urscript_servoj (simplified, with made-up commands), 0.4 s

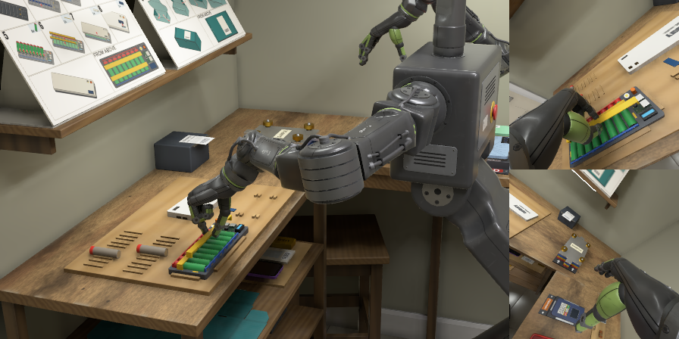R joints -39 76 92 136 98 -103 32, 266 -380 267, 0 0 -100, 100 0 0, 96, tips 15 -12 123, 21 106 124, 4 106 125, -13 107 122, -28 104 102. L joints 100 86 -114 131 45 -56 64, 413 339 58, 6 0 -100, -100 -8 -6, 1, tips 16 -35 124, 17 -57 125, 7 -45 63, -10 -42 56, -22 -41 51. Torso joints 345. Base. Camera -307 1585 721, 41 -84 -35, -90 -43 -3
right: servoj([-0.6885, 1.3196, 1.5981, 2.3719, 1.7184, -1.7909, 0.5666])
right: rq_move(0)
right: set_thumb([0.015, -0.012, 0.123])
right: set_index([0.021, 0.106, 0.124])
right: set_middle([0.004, 0.106, 0.125])
right: set_ring([-0.013, 0.107, 0.122])
right: set_little([-0.028, 0.104, 0.102])
left: servoj([1.7522, 1.5068, -1.9823, 2.2826, 0.7926, -0.9850, 1.1142])
left: rq_move(252)
left: set_thumb([0.016, -0.035, 0.124])
left: set_index([0.017, -0.057, 0.125])
left: set_middle([0.007, -0.045, 0.063])
left: set_ring([-0.010, -0.042, 0.056])
left: set_little([-0.022, -0.041, 0.051])
set_torso([0.345])
set_base([0.000, 0.000, 0.0000])

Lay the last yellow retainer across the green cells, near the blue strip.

right: servoj([-0.6887, 1.3201, 1.5978, 2.3723, 1.7174, -1.7908, 0.5667])
left: servoj([1.7414, 1.6068, -1.9785, 2.3002, 0.8089, -0.9514, 1.0288])
left: rq_move(255)
left: set_thumb([0.017, -0.045, 0.121])
left: set_index([0.017, -0.049, 0.122])
left: set_middle([0.007, -0.045, 0.062])
left: set_little([-0.021, -0.042, 0.051])
set_base([0.000, 0.000, -0.0001])
